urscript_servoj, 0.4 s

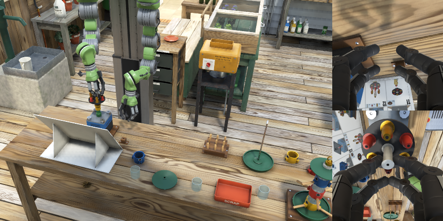R joints -24 3 75 39 134 143 -29, 516 44 288, 2 20 -98, -100 0 -2, 11, tips 18 -13 147, 18 14 146, -18 7 144, -18 -5 144. L joints 0 -13 21 103 142 122 34, 454 183 101, 21 -6 -97, 26 97 0, 24, tips 18 20 147, 18 -20 146, -18 -20 146, -18 20 147. Torso joints 792. Base. Camera 1894 823 1270, -78 -22 -58, -28 96 1
servoj([-0.4173, 0.0538, 1.3016, 0.6833, 2.3459, 2.5018, -0.4981]) # right
rq_move(232) # right
set_thumb([0.018, -0.013, 0.147]) # right
set_index([0.018, 0.014, 0.146]) # right
set_middle([-0.018, 0.007, 0.144]) # right
set_ring([-0.018, -0.005, 0.144]) # right
servoj([0.0003, -0.2282, 0.3600, 1.8014, 2.4730, 2.1225, 0.5911]) # left
rq_move(207) # left
set_thumb([0.018, 0.020, 0.147]) # left
set_index([0.018, -0.020, 0.146]) # left
set_middle([-0.018, -0.020, 0.146]) # left
set_ring([-0.018, 0.020, 0.147]) # left
set_torso([0.792])
set_base([0.000, 0.000, 0.0000])

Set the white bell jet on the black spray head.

servoj([-0.4169, 0.0543, 1.2844, 0.6924, 2.3571, 2.4871, -0.4888]) # right
rq_move(255) # right
set_thumb([0.018, -0.003, 0.143]) # right
set_index([0.018, 0.000, 0.140]) # right
set_middle([-0.018, 0.002, 0.141]) # right
set_ring([-0.018, 0.001, 0.141]) # right
servoj([0.0003, -0.2268, 0.3598, 1.7998, 2.4729, 2.1225, 0.5910]) # left
set_middle([-0.018, -0.020, 0.147]) # left
set_ring([-0.018, 0.019, 0.147]) # left
set_base([0.000, 0.000, -0.0001])
